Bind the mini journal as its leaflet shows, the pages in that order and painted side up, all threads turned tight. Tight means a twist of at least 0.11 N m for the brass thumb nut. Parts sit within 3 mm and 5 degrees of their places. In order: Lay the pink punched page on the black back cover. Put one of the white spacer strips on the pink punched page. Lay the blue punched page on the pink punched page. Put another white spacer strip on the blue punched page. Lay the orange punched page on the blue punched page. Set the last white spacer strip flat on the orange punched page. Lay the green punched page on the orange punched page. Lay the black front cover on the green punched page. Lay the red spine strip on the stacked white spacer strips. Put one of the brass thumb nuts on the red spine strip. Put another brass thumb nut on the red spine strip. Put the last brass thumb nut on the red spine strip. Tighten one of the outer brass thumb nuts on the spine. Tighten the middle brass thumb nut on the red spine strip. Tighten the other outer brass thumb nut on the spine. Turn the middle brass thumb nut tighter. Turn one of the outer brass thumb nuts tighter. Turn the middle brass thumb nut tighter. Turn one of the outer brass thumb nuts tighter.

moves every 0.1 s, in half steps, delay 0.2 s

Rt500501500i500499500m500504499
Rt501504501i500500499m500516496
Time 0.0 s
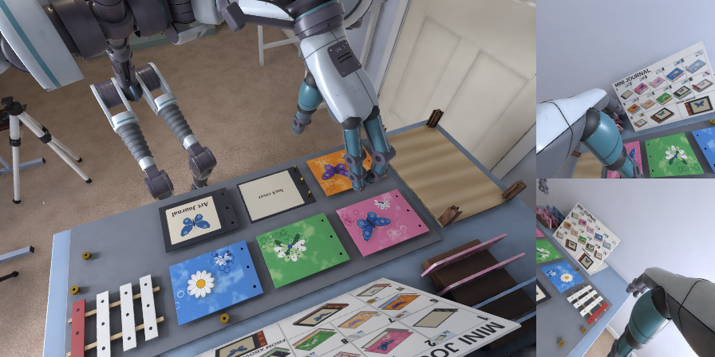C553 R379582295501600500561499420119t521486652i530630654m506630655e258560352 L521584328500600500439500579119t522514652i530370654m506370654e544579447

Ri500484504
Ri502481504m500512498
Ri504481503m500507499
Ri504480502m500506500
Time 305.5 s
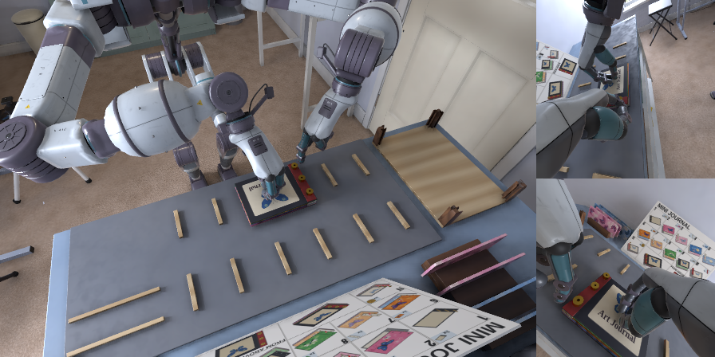C553 R496649358501600500550499413000t521548652i533569654m508568653e369612357 L534645391520596521564471571000t544404617i540365649m508450580e582607498

L497504469
L488504471
L482502476
L478502483
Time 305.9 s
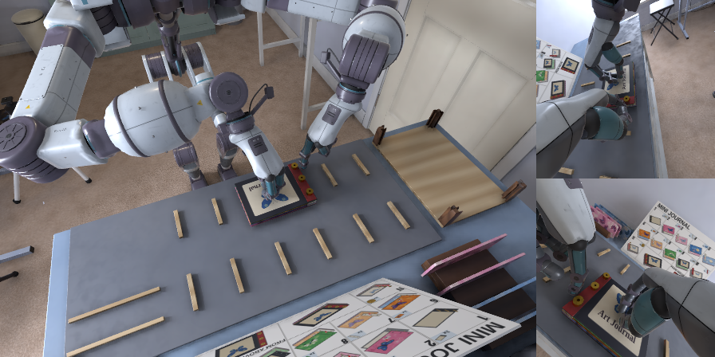C553 R496649358501600500550500413000t521548652i533569654m508568653e370612357 L535645385520596522564471571000t544404617i540364649m508450580e581607493

L476504493
L474504502
L474504509
L476504518i503500500
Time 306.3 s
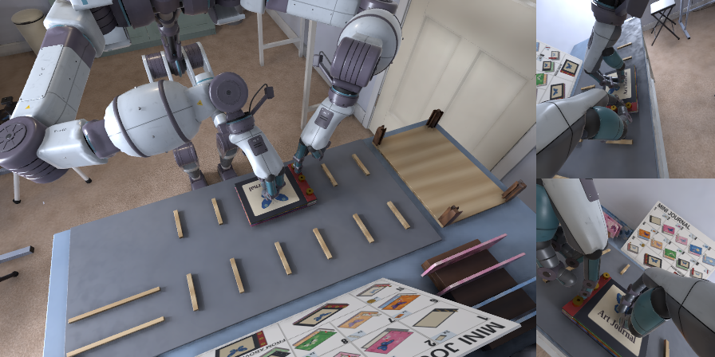C553 R496649358501600500550500413000t521548652i533569654m508568653e370612357 L530645383520596522564470571000t544404617i538364650m508450580e580607489

L485504526
L496502531i504505502
L509502530i503507503
L517504525i501507503
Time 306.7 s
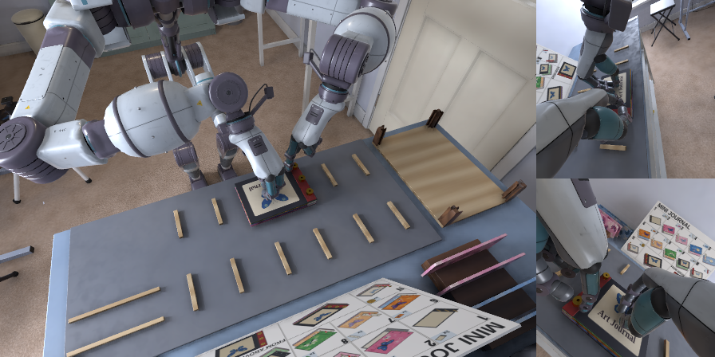C553 R496649358501600500550500413000t521548652i533569654m508568653e370612357 L526645387520596521563471572000t544404617i540359648m508450580e580608491

L522504517i500503501
L527504511i499499500e506488523
L531504501i498498499
L532502492
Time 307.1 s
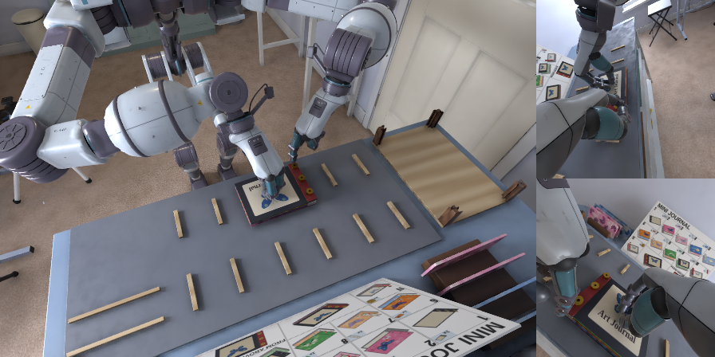C553 R496649358501600500550499413000t521548652i533569654m508568653e369612357 L529645392520596521564471571000t544404617i542366651m508450580e582607497

L525504483
L521504476
L514502471
L508502469
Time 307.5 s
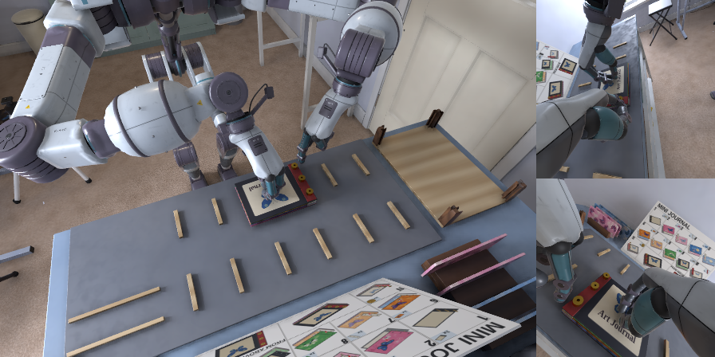C553 R496649358501600500550499413000t521548652i533569654m508568653e369612357 L535645391520596521564471571000t544404617i540364650m508450580e582606498

L502502479
hold
L502502497
hold
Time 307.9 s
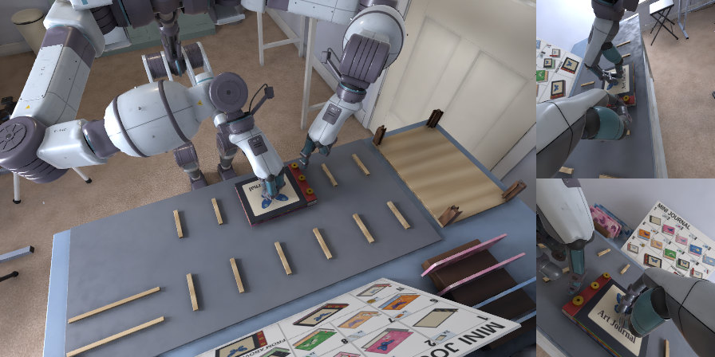C553 R496649358501600500550500413000t521548652i533569654m508568653e369612357 L536645386520596522564471571000t544404617i540364650m508450580e581607494

L501504496
L496504488
L490504479
L481502478
L475504483
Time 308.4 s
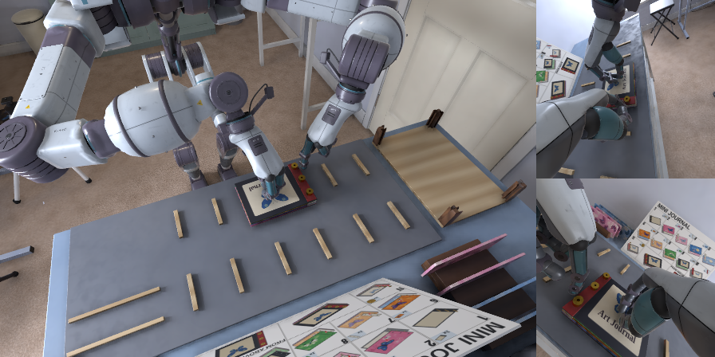C553 R496649358501600500550499413000t521548652i533569654m508568653e369612357 L535645385520596522564471571000t544404617i540364650m508450580e581607493

L473504494
L474504502
L475504512
L480504520i504499500
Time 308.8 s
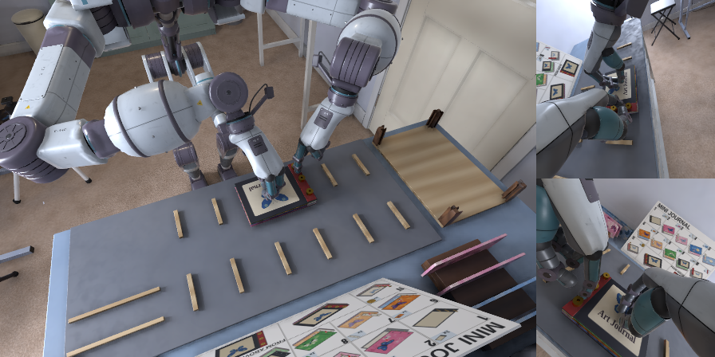C553 R496649358501600500550500413000t521548652i533569654m508568653e370612357 L530645383520596522564470571000t544404617i537365650m508450580e580608489

L487502527i504502501
L497502529i504505502
L510504528i503506502
L518504524i501506502e507490529
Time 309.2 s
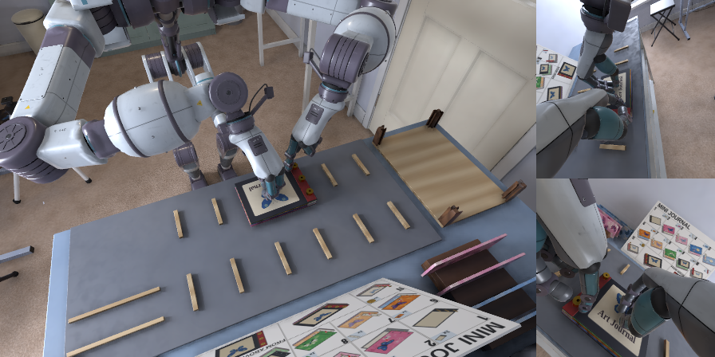C553 R496649358501600500550500413000t521548652i533569654m508568653e369612357 L526645387520596521563471572000t544404617i540359648m508450580e580608491

L522504517i500503501
L527504511i498500500
L531504501
L532502492
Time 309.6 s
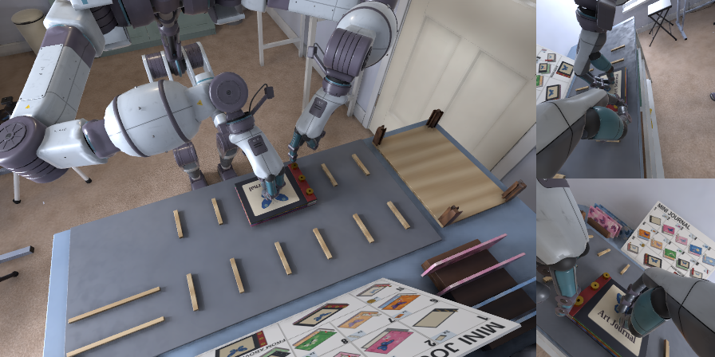C553 R496649358501600500550499413000t521548652i533569654m508568653e369612357 L529645392520596521564471571000t544404617i542365650m508450580e582606497

L527502482
L521504476
L512504472
L506504470
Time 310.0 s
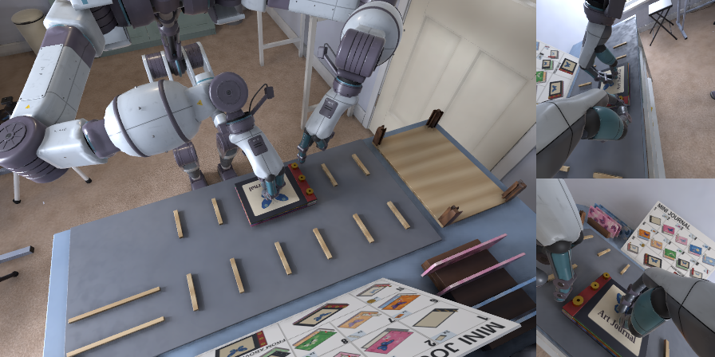C553 R496649358501600500550499413000t521548652i533569654m508568653e369612357 L535645390520596521564471571000t544404617i540364650m508450580e582606498

L497502469
L488502471
L481504478
L477504485
